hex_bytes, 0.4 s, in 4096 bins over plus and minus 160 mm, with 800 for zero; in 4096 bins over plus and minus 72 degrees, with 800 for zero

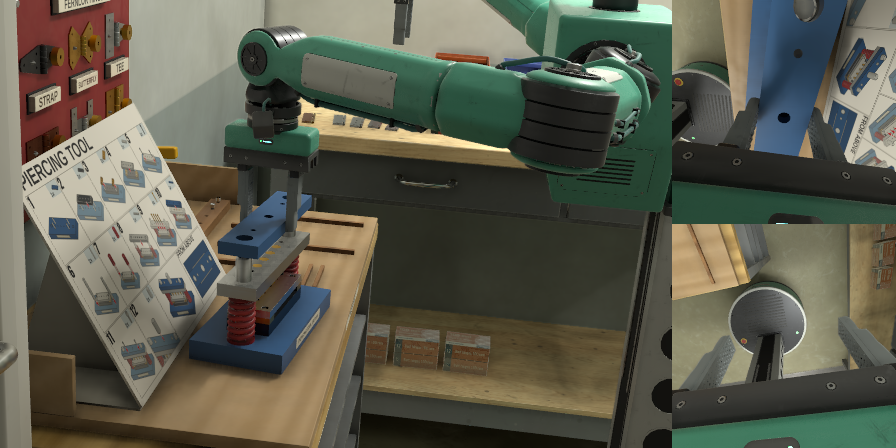R 139 225 1872, 0 100 0, 16 0 99, 110. L -62 389 1207, 0 100 0, -97 0 25, 50. Base. Camera 566, 2 31 95, 100 -6 0

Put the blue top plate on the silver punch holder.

80080080080080080000080080186A800800800A38800800800
